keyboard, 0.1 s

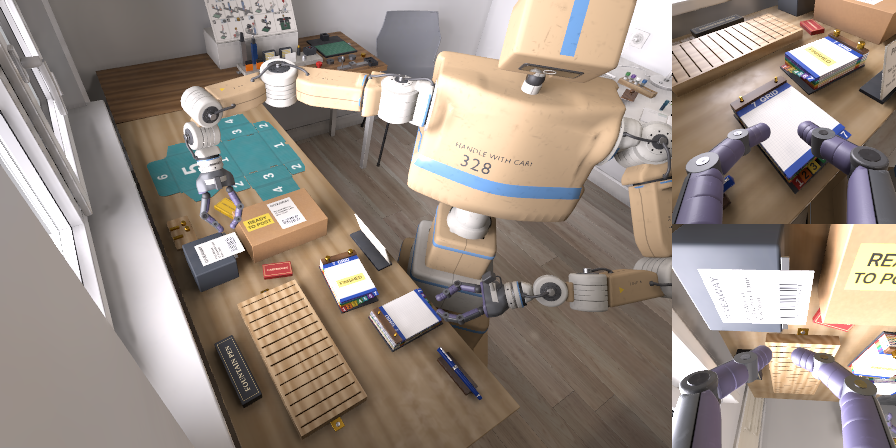R -231 764 705, 22 86 -46, 88 3 48, 16, tips 0 -19 145, 0 14 145. L 313 811 519, -85 50 13, 14 0 99, 23, tips 0 20 146, 0 -20 147. Base. Camera 914, 5 72 69, 100 -7 0

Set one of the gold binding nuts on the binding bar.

R> a20 f4 w12 i3 q4 j7 z4 L> x1
